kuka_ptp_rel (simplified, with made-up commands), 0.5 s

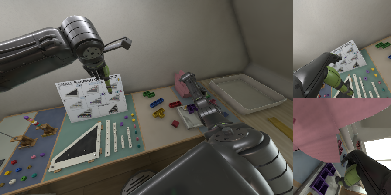R joints 31 43 1 59 -10 -111 58, 349 -641 860, -49 8 -87, -17 -98 1, 31, tips 15 15 124, 15 78 125, 6 44 74, -10 40 66, -22 39 60. L joints 106 9 -80 95 69 -97 83, 477 -53 1159, 0 0 -100, -100 0 0, 96, tips 15 12 123, 21 -106 124, 4 -106 125, -13 -107 122, -28 -104 102. Torso joints 451. Base. Camera 95 -42 1421, 61 -33 -72, -48 -88 0

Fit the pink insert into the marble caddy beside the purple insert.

R: PTP_REL {A1 -19.57, A2 9.56, A3 18.93, A4 15.05, A5 15.30, A6 15.83, A7 -10.70}
R: GRIP(30.8)
L: PTP_REL {A1 -0.01, A2 0.05, A3 0.02, A4 -0.21, A5 0.03, A6 0.08, A7 -0.24}
